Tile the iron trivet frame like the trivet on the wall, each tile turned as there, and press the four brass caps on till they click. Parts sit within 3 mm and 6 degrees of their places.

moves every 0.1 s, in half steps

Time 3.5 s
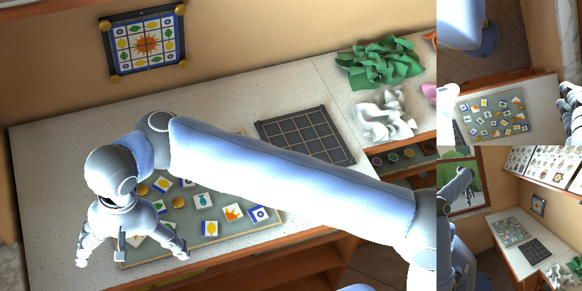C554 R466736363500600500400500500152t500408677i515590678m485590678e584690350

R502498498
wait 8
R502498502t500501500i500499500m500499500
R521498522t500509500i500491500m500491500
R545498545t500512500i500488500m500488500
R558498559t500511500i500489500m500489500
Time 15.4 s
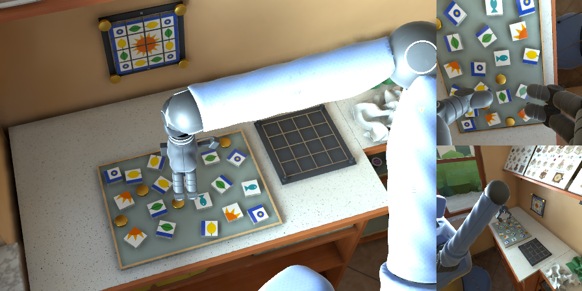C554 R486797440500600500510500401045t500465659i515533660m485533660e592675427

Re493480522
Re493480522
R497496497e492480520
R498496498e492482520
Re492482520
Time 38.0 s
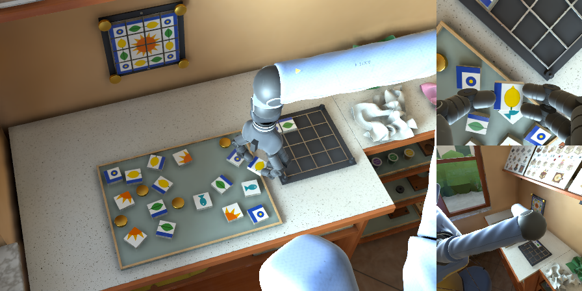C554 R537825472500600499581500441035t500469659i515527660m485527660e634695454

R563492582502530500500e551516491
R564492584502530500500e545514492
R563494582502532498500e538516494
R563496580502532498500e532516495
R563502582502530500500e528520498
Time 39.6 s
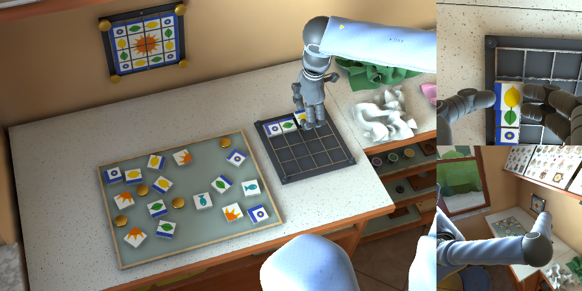C554 R571830517500600500530500404035t500469659i515527660m485527660e653707452

R497506497501498496500
R497516497501496494500e478504511
R497516497e483504508
R498510498
R500506498
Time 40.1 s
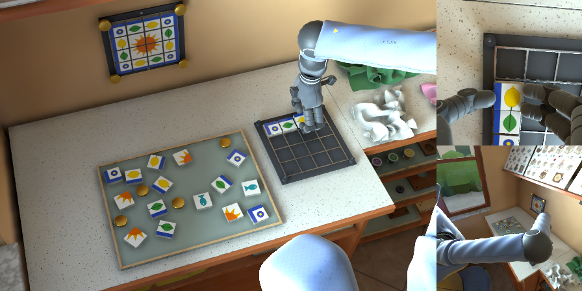C554 R571834517502600500531499405035t500469659i515527660m485527660e650708453

R500504498
hold
R499498496
hold
hold
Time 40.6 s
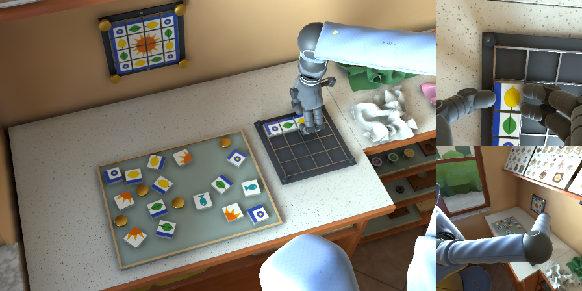C554 R571835517502600500531499405035t500469659i515527660m485527660e650708453

hold
Rt500505498i500496499m500497499
R498494498t500500499i500499500m500499500
R498488498t500498500i500502500m500502500
R495482495t500497500i500503500m500503500
R482472485500492500500t500495500i500505500m500505500
R466464475500484500500t500497500i500505500
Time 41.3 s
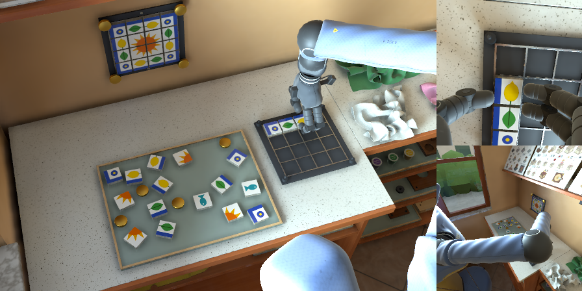C554 R569831516502600500534500406041t500467659i515530661m485530660e649706453

R444464461500480500500m500503500
R427470448500476500500e464478506
R418478444500474500500e457480507
R416484443498476500500e455486510
R418492442498476502500e454492512
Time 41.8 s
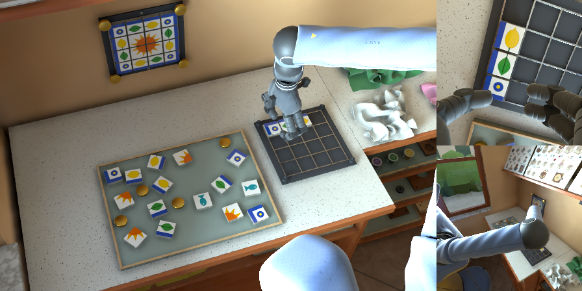C554 R550825503502600501554500416045t500465659i515533661m485533660e639700454

R418496444498474502500e452494513
R420502444498474500500e448498513
R420504444500476502500e445498512
R427506448500476502500
R439510456498476502500
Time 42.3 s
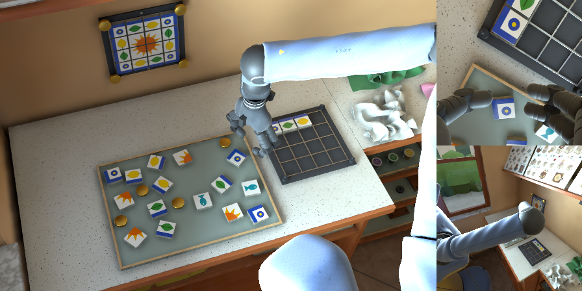C554 R530826489501600501571500429046t500465659i515533661m485533660e624697457

R456510469498480502500
R471508480498484500500
R482504485498490500500
R490502492
hold
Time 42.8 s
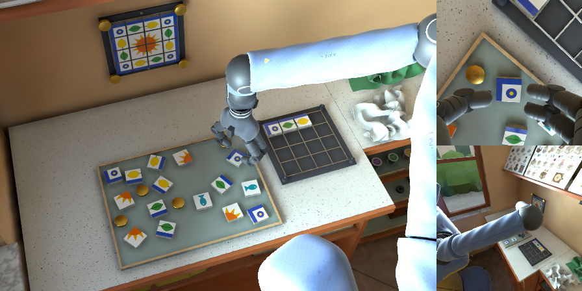C554 R521828483500600500581500441046t500465659i515533661m485533660e618698458

hold
hold
R500514498
R500528498
R498528498
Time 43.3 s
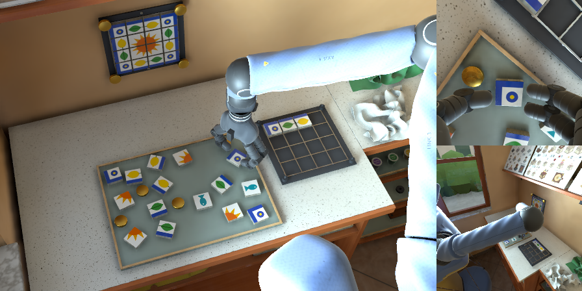C554 R521833483500600500581500441046t500465659i515533661m485533660e618701459

R498520498
R499510496
R499502496
hold
R500498498
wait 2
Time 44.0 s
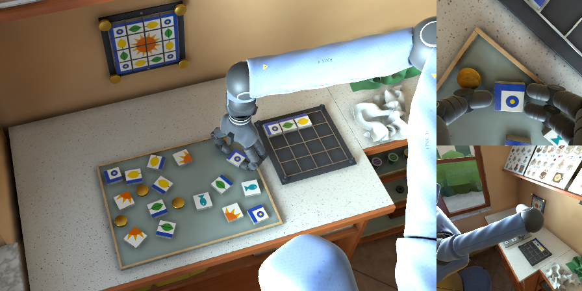C554 R521835483500600500581500441046t500465659i515533661m485533660e617703460

Rt500503500i500495500m500495500
hold
Rt500503500i500494500m500495500
Rt500506500i500494500m500495500
Rt500501499i500499499m500499499
Rt500504498i500498498m500497498
R500496498
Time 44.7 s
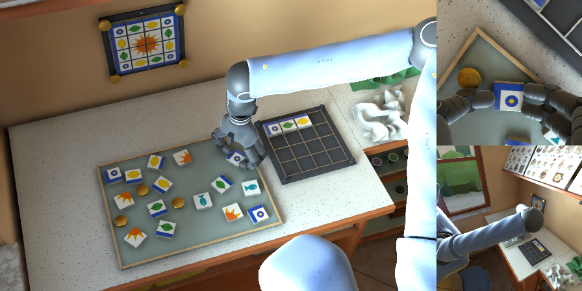C554 R521835483500600500581500441037t500468658i515528660m485528660e617703460

R500486498i500497499m500497499
R502474500e505484493
R516468507502506500500t500503499
R533466519502512500500t500504499i500497499m500497499
R557472535500518500500t500505499m500496499
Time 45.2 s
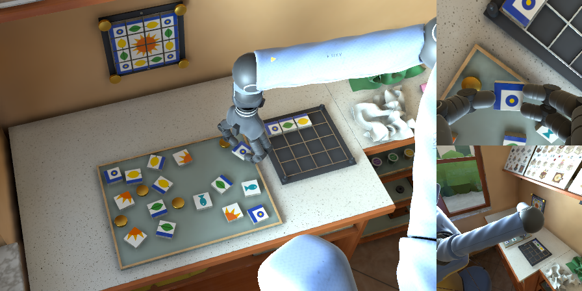C554 R525829485500600501578500437036t500469658i515528660m485527660e622699458

R575478545498522500500i500496499
R582484550500522500500t500506498i500495499m500495499e567506487
R584488549500522500500t500507497m500494498e560504485
R582488550500522498500i500494498
R582488550502522498500
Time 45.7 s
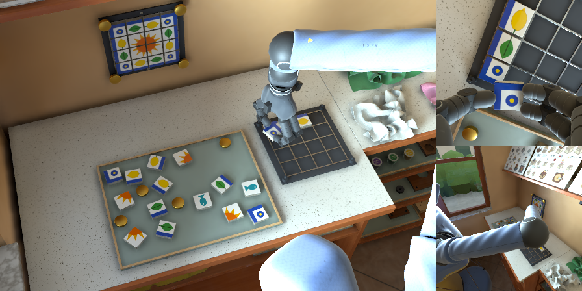C554 R550825501500600500561500421035t500469659i515527660m485527660e639700454

R582492550502522500500t500509497i500493498m500493498
R582498550500522500500e547516490
R582502548500522498500e539514491
R578506546502522498500e535518492
R571510544502522498500e531520493
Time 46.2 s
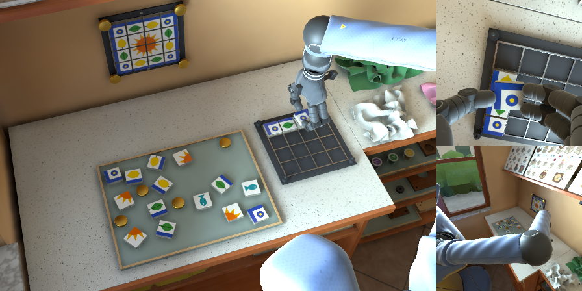C554 R571826514499600500545500410035t500470659i515528661m485527661e653704450

R561512536502520500500e524520497
R544510525502516500500
R528506516502512498500
R516504507502508498500
R507502503502504500500
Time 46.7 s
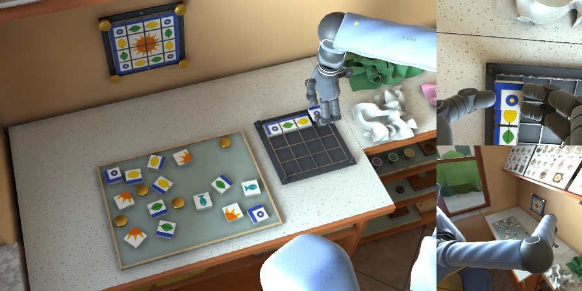C554 R582829521500600500532500405035t500470659i515528661m485527661e658707449

hold
hold
hold
hold
R498504498497502497500
R499514496
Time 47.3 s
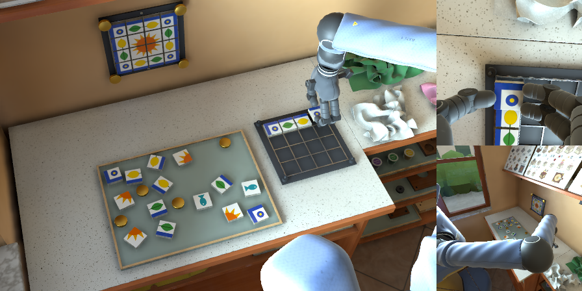C554 R582831521501600499530499405035t500470659i515528661m485527661e657707450

R497516497497500497500
R499512496
R499508496
R499504496
hold
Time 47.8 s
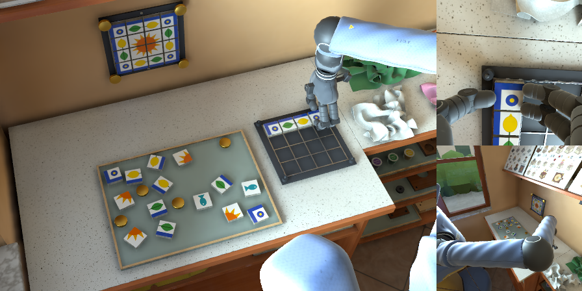C554 R582834521502600498530498405035t500470659i515528661m485527661e655709451

R498498498
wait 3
Rt500504498i500497499m500496499
R500494498t500499500i500499500m500499500
R499488496t500498500i500502500m500502500
R495480495t500497500i500503500m500503500
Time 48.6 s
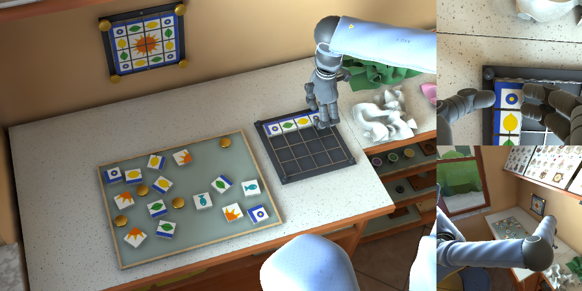C554 R582833521502600498530498405037t500469659i515528661m485528661e655709451

R479472486500496500500t500495500i500506500m500506500
R458468476500490500500t500497500
R433468464500486500500i500503499m500503499e469482507
R414472451500486502500t500500499e459480509
R404482445500486502500e452484513
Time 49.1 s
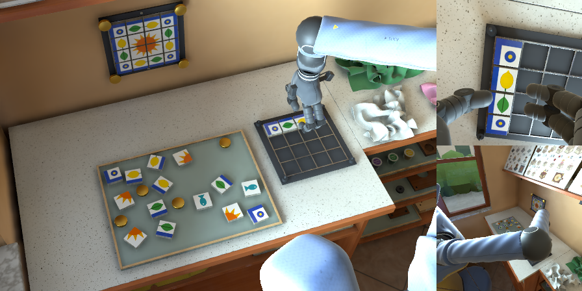C554 R568827513502600499539498408045t500465659i515533660m485533660e649703452

R402488446500486500500
R402492446500486500500
R404494445500486502500
R404492445500484502500e440494515
R402490446498484502500e432490515
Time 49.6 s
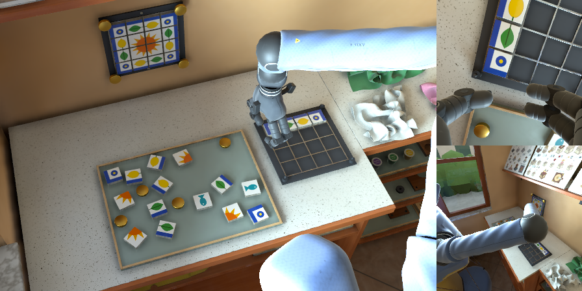C554 R539825497502600500553499415045t500465658i515533660m485533660e633700456

R400490446498486502500e430494515
R404492445500486500500e429498513
R404494445500486500500e427500512
R402494446500486502500e424498508
R402492446500486502500e424496506
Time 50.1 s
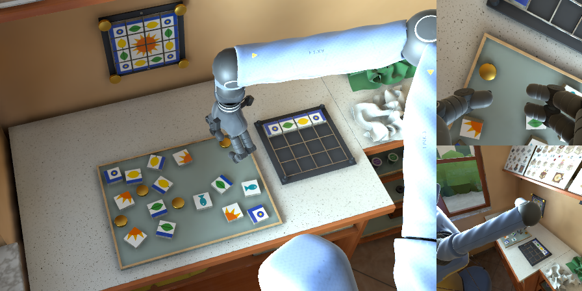C554 R514823484501600500563499422045t500465658i515533660m485533660e612697459

R404492445498484502500e421500505
R403494448498484502500e419504503
R403500448500486502500e416506502
R404506445500486502500e414508498
R406510447500486502500
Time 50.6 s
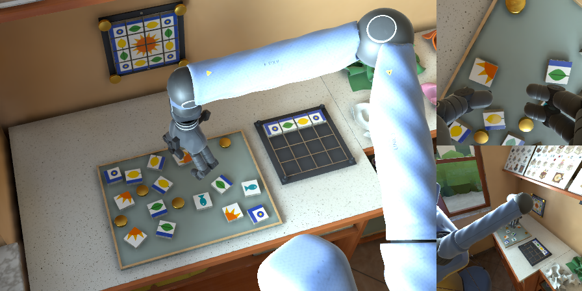C554 R484824468501600500574499433045t500465658i515533660m485533660e588696459

R416512453500486502500
R428514461500486502500
R448514468500488502500
R467510479500492500500
R481506488500494500500
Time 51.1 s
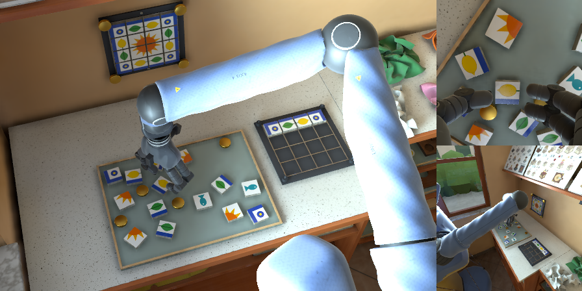C554 R469828460501600500581499442045t500465658i515533660m485533660e571699457

R488502492
R495500497
R500498498500500502500
hold
hold
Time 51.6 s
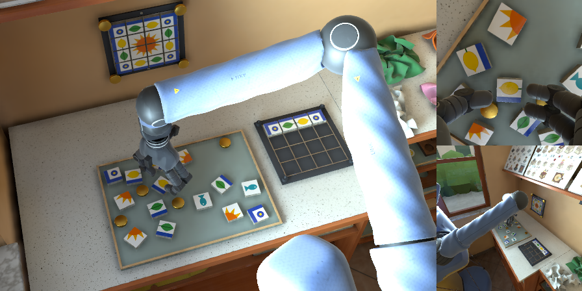C554 R468828460500600500582500442045t500465658i515533660m485533660e570700458

R497514497
R497528495
R499528496e489516505
R500520498
R499510496
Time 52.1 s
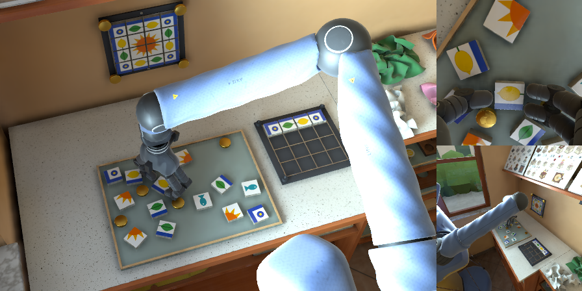C554 R468835459500600500582500442045t500465658i515533660m485533660e569703458

R499506496
hold
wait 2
Rt500503500i500495500m500495500
hold
Rt500506500i500495500m500495500
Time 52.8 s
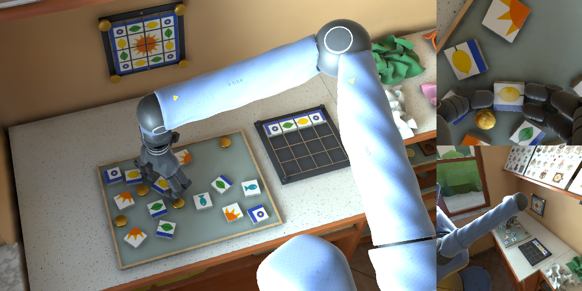C554 R468835459500600500582500442039t500468658i515529660m485529660e569704459

Rt500505500i500495500m500495500
Rt500499500i500499500m500499500
Rt500502499i500498499m500498499
R500492498m500498499
R500480500t500504499i500498499m500497499
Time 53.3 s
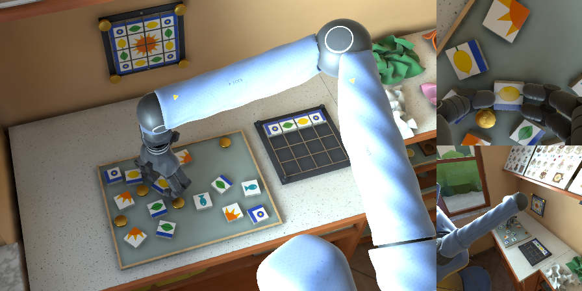C554 R468834459500600500582500442036t500469659i515528660m485528660e569703459

R511470504500502500500i500498500
R529468510500508500500t500504498i500497499m500497499
R552470523500514500500t500505498i500496499m500496499
R578476536500518498500
R593482543500520498500t500506498i500495499m500495499e588492507
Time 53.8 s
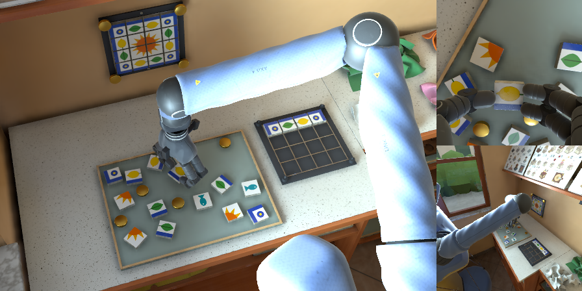C554 R483827466500600500575500433036t500469659i515528660m485528660e582700459

R598486544500520500500i500495498m500494498e593496506
R597488542500520500500e593500504
R598490544500520498500t500508497i500494498m500493498e588502501
R596492545500520498500e586506500
R596490545500520498500e587506497
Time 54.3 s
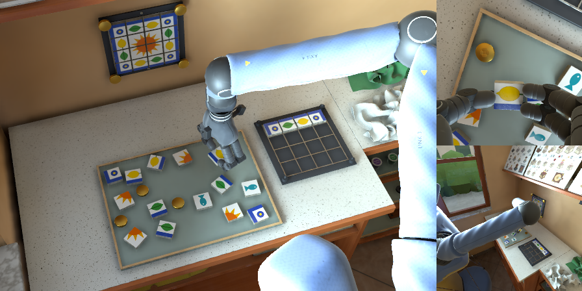C554 R510825479499600500560500420035t500469659i515527660m485527661e609699460

R598492544500520498500e585508494
R596496545500520498500e582512492
R596502545502522498500e578514491
R596506545502522498500e576514490
R589508540500520500500e569516489
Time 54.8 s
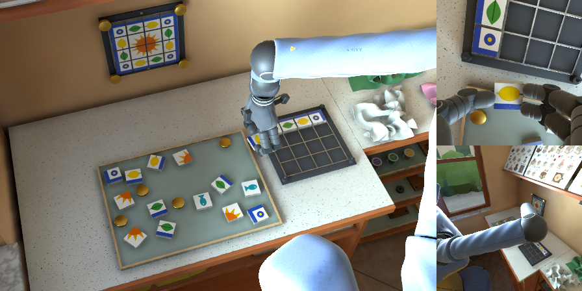C554 R535825491500600500544500410035t500469659i515527660m485527661e632701457

R577512534500520500500
R561512528502518498500
R543510519502514498500
R525506511502508498500
R511504504500504500500
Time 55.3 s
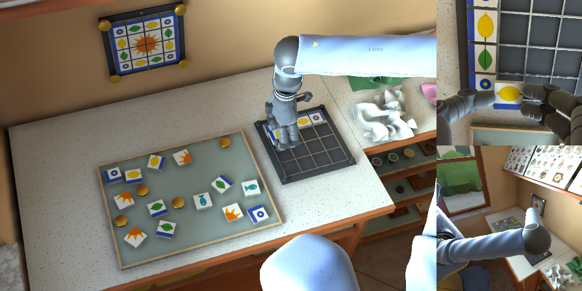C554 R551829498500600500531500405035t500469659i515527660m485527661e644705455

R504500499500502500500
hold
R500496498
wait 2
R499508496502500500500
R501516496504498501500
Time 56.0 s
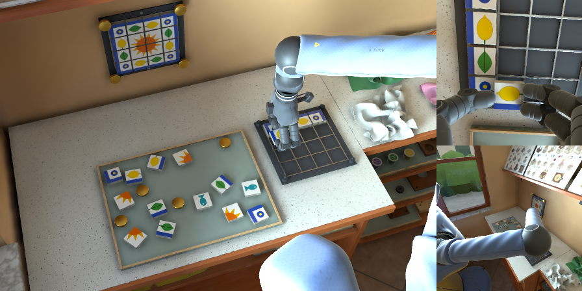C554 R552830498500600500530500405035t500469659i515527660m485527661e644706455

R501518496
R500514498t500509496i500493497m500492496
R498508498
R497504497
R499500496
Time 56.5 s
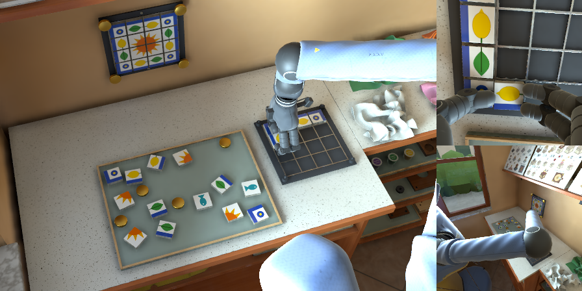C554 R552834498499600502531502405035t500469659i515527660m485527660e645708455

hold
R500502498
hold
hold
R500500498t500506497i500495498m500494497
R500498498t500502499i500498499m500498499
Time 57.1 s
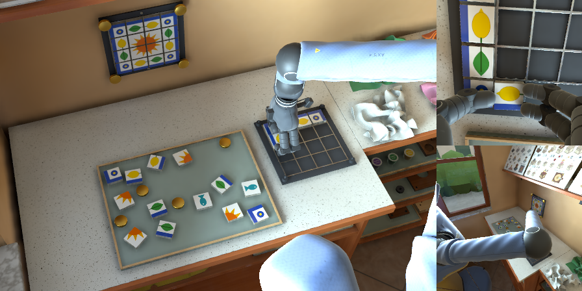C554 R552834498499600502531502405035t500470659i515528660m485528660e645708455

R499492496t500499500i500501500m500501500e498496498
R495484495t500498500i500502500m500502500e495488497
R478472493t500496500i500504500m500504500
R459464489500496500500t500496500i500505500m500505500
R433464484500494500500
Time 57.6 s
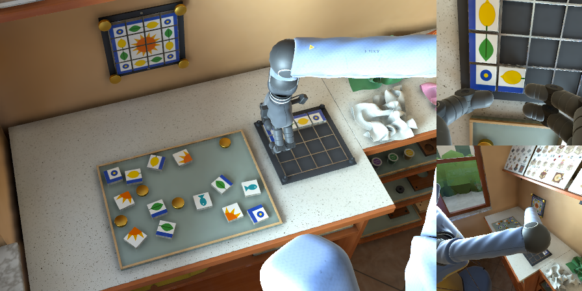C554 R545829497499600502533502406043t500466659i515532660m485532661e642705455

R414470480500496498500t500499500
R403478478500496498500e418488518
R401486477500494500500e418492516
R402488474498494500500e419500516
R405490476498494500500e417500512
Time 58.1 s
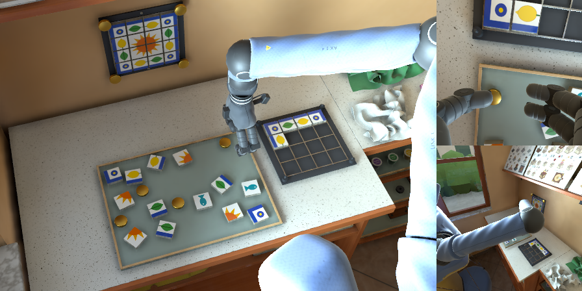C554 R519824491500600500537500407045t500465658i515533661m485533661e620701459

R405494478500494500500e416500510
R403496476500494502500e416506510
R403502476500494502500e416510508
R407506477500496500500
R416510480500496500500
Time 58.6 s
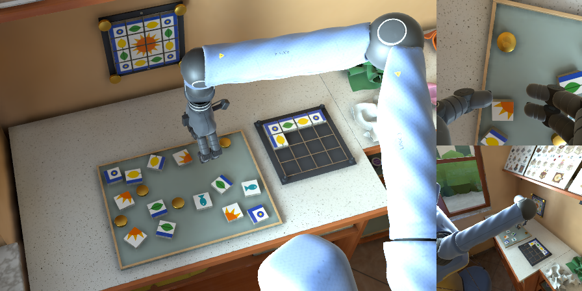C554 R492825485500600500542500409045t500465658i515533660m485533661e595701461

R428512481500494500500
R448510487500494502500
R465508489
R482506494
R491502496502498500500
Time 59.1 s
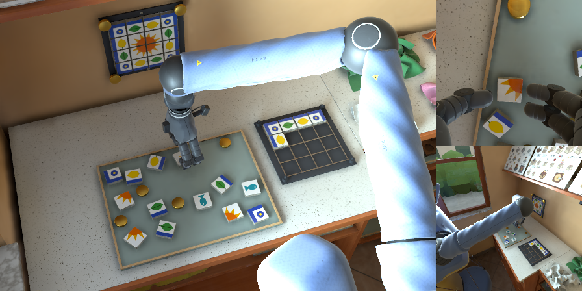C554 R482828483500600500545500411045t500465658i515533660m485533661e583705462

hold
R497498497
R500498498
hold
hold
hold
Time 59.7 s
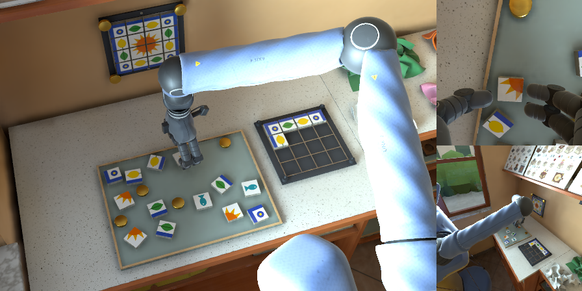C554 R481829483500600500546500411045t500465658i515533660m485533661e582705461

R499512496
R501528496500502500500e497518507
R501528496
R499518496
R499510496
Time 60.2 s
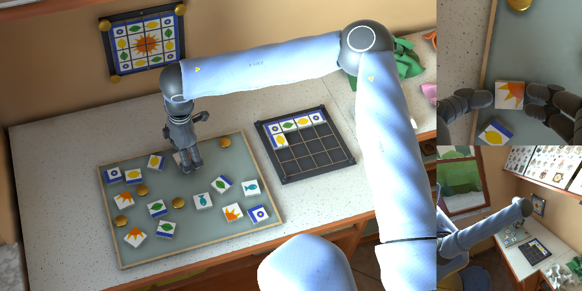C554 R482835483500600500545500411045t500465658i515533660m485533661e582707462

R500504498
R500500498
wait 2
Rt500502500i500495499m500495499
Rt500503500
Ri500495500m500495500
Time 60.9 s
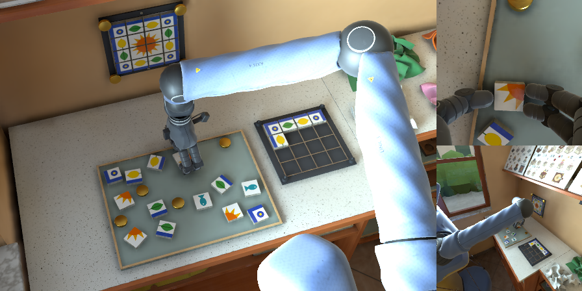C554 R482835483500600500545500411041t500467658i515530660m485530660e582708463

Rt500506500i500495500m500495500
Ri500495500m500495500
Rt500500499i500499500m500499500
Rt500502498i500498499m500498499
Rt500503498
R500498498t500504499i500497499m500497499
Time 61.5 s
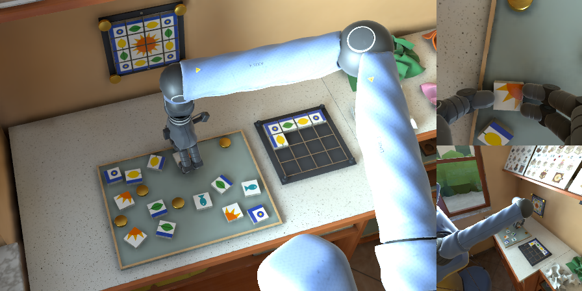C554 R482835483500600500545500411036t500468658i515527660m485527660e582708463

R500486498
R504474499
R519468502500502500500t500505498
R538468506t500506498i500496499m500496499
R564472513500504500500
